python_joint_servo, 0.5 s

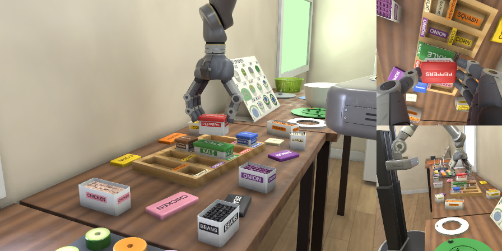R joints -23 33 -32 112 15 48 -58, 567 -27 1001, 3 1 -100, 94 33 3, 79, tips 0 -53 175, 30 48 178, 0 49 178, -30 49 178. Torso joints 856. Base. Camera -97 770 1220, 67 -70 -24, -72 -69 -2
arm.servo_j([-0.395, 0.581, -0.555, 1.953, 0.266, 0.829, -1.004])
arm.gripper.move(0.079)
arm.move_thumb(0.000, -0.053, 0.175)
arm.move_index(0.030, 0.048, 0.178)
arm.move_middle(0.000, 0.049, 0.178)
arm.move_ring(-0.030, 0.049, 0.178)
torso.move(0.856)
base.move(0.000, 0.000, 0.000)

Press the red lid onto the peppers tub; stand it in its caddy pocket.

arm.servo_j([-0.331, 0.603, -0.598, 2.004, 0.345, 0.779, -0.904])
arm.gripper.move(0.064)
arm.move_thumb(0.000, -0.008, 0.164)
arm.move_index(0.030, 0.023, 0.174)
arm.move_middle(0.000, 0.023, 0.174)
arm.move_ring(-0.030, 0.025, 0.174)
